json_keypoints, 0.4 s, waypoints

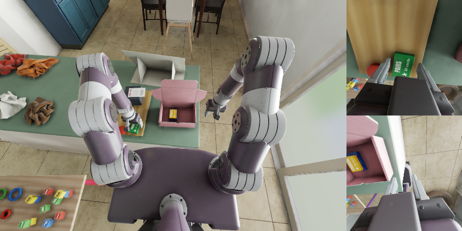R 397 -196 140, 0 7 -100, 0 -100 -7, 40. L 352 268 44, 0 0 -100, -14 -99 0, 74. Base. Head 3 62. Camera 7 4 842, 47 2 -88, 5 -100 0
{"right": {"points": [396.4, -204.9, 259.5, 396.8, -165.9, 142.1, 396.9, -226.1, 137.6]}, "left": {"points": [352.2, 267.9, 164.0, 345.8, 221.7, 43.9, 358.6, 314.5, 44.0]}, "base": [0.0, 0.0, 0.000], "head": [0.051, 1.081]}

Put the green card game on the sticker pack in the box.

{"right": {"points": [396.3, -204.6, 259.6, 396.8, -165.7, 142.2, 396.9, -225.9, 137.7]}, "left": {"points": [352.4, 268.3, 147.5, 345.9, 222.0, 27.5, 358.7, 314.7, 27.5]}, "base": [-0.1, -0.2, 0.000]}
